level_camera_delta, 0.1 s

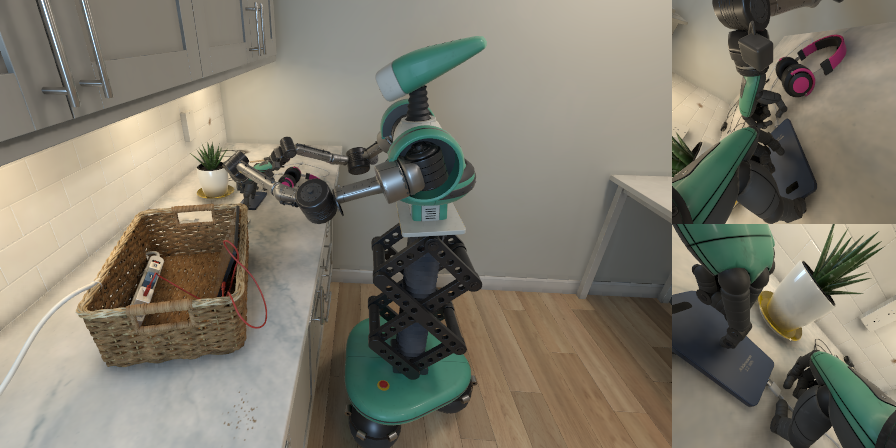R -293 581 1381, -8 98 17, -99 -10 12, 7, tips 18 31 107, 18 63 108, 7 43 74, -10 40 66, -21 39 59. L -307 561 1232, -14 98 11, -11 9 -99, 44, tips 17 -6 124, 15 -87 125, 6 -44 74, -10 -40 67, -21 -39 59. Base. Camera 1494, 0 47 88, 100 -1 0

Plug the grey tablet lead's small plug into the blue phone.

R499504498498497497500t500500500i500500500m500501500r500500500l500500500 L499514498498500499485t501497500i502509501m500500500r500500500l500500499 B500500500
